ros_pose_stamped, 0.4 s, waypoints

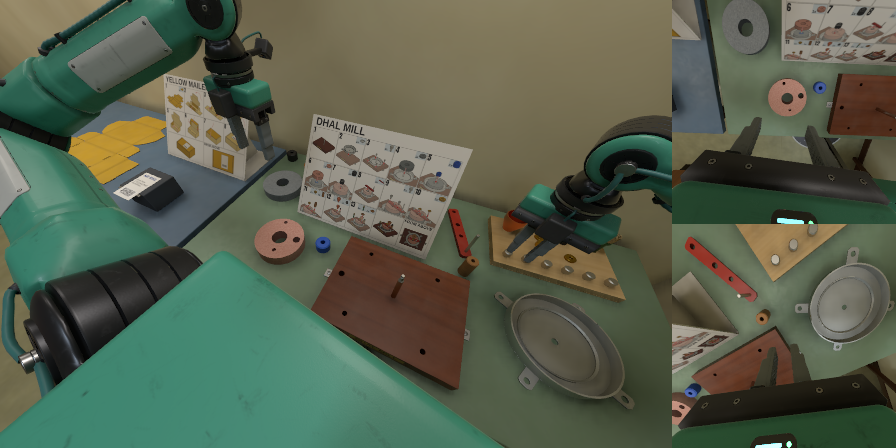R 512 -119 189, 0 0 -100, -21 -98 0, 20. L 369 409 302, 0 0 -100, 0 -100 0, 65. Base. Camera 118 45 548, 54 36 -76, 56 -83 0
right_pose: {position: {x: 0.5121, y: -0.1193, z: 0.1892}, orientation: {x: 0.994, y: -0.107, z: -0.001, w: 0.000}}
right_gripper: {position: 0.0196}
left_pose: {position: {x: 0.3686, y: 0.4094, z: 0.3021}, orientation: {x: 1.000, y: 0.000, z: 0.002, w: 0.000}}
left_gripper: {position: 0.0649}
base: {forward: 0.0000, left: 0.0000, turn_left: 0.000}

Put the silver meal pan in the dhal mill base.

right_pose: {position: {x: 0.5201, y: -0.2002, z: 0.0631}, orientation: {x: 0.983, y: -0.182, z: 0.000, w: 0.001}}
left_pose: {position: {x: 0.3681, y: 0.4087, z: 0.3022}, orientation: {x: 1.000, y: 0.000, z: -0.001, w: -0.001}}
base: {forward: 0.0001, left: 0.0000, turn_left: 0.001}
